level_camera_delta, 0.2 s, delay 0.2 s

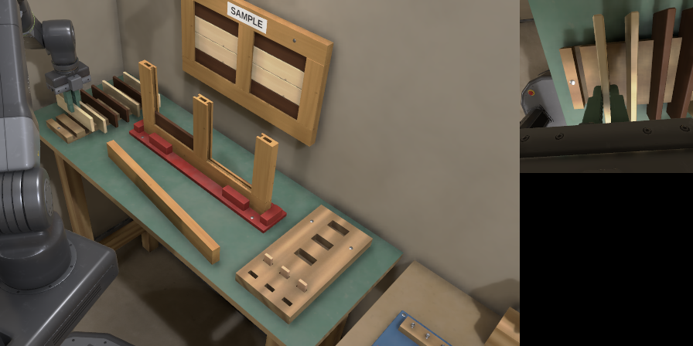R -468 900 1254, 0 100 0, 68 0 73, 9. Base. Camera 973, 5 66 75, 100 -8 0

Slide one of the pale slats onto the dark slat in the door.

R532419490500500500491 B500500500
